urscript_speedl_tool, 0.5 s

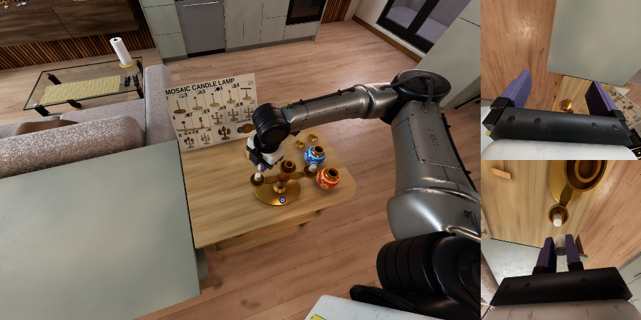R 68 482 297, -1 100 0, 68 1 -73, 19. L -405 309 -81, 0 100 0, -35 0 94, 94. Base. Camera 754, 0 84 54, 100 0 0

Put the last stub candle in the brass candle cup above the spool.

speedl(in_tool([0.155, 0.086, -0.036, 0.00, 0.00, -0.12]), a=5) # right
rq_move(255) # right
speedl(in_tool([0.000, 0.000, 0.000, 0.00, 0.00, 0.00]), a=5) # left
rq_move(0) # left
set_base([0.000, 0.000, 0.000])
